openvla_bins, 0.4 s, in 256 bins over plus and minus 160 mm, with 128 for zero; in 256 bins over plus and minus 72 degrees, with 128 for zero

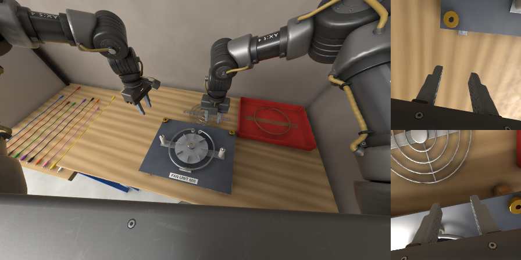R 81 -51 608, 0 58 81, 97 19 -13, 44. L -222 -96 578, 0 57 82, -36 76 -54, 40. Base. Head 3 55. Camera 584, 0 -57 -82

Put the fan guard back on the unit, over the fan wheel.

117 90 189 128 128 128 103 123 124 133 129 123 121 93 128 128 128 128 128
